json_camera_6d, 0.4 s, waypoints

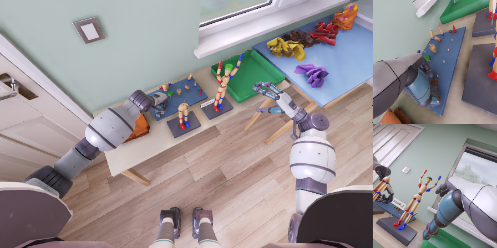R 357 -122 758, -66 -26 71, -38 -70 -60, 119, tips 21 -14 152, 30 130 154, 6 130 154. L -143 -86 927, 0 47 88, -31 84 -45, 18, tips 24 -31 133, 25 -86 135, 8 -54 93. Base. Camera 1507, 0 -47 -88
{"right": {"position": [0.357, -0.122, 0.758], "rotation": [-0.652, 0.663, -0.366, -0.376, -0.703, -0.604], "gripper": 0.119, "thumb": [0.021, -0.014, 0.152], "index": [0.030, 0.130, 0.154], "middle": [0.006, 0.130, 0.154]}, "left": {"position": [-0.143, -0.086, 0.927], "rotation": [0.950, 0.275, -0.147, -0.312, 0.839, -0.446], "gripper": 0.018, "thumb": [0.024, -0.031, 0.133], "index": [0.025, -0.086, 0.135], "middle": [0.008, -0.054, 0.093]}, "base": [0.000, 0.000, 0.000]}

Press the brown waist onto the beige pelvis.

{"right": {"position": [0.357, -0.122, 0.757], "rotation": [-0.652, 0.663, -0.366, -0.376, -0.703, -0.604], "gripper": 0.119, "thumb": [0.021, -0.014, 0.152], "index": [0.030, 0.130, 0.154], "middle": [0.006, 0.130, 0.155]}, "left": {"position": [-0.144, -0.085, 0.927], "rotation": [0.950, 0.275, -0.147, -0.312, 0.838, -0.447], "gripper": 0.010, "thumb": [0.024, -0.036, 0.133], "index": [0.026, -0.077, 0.135], "middle": [0.008, -0.054, 0.092]}, "base": [0.000, 0.000, -0.001]}
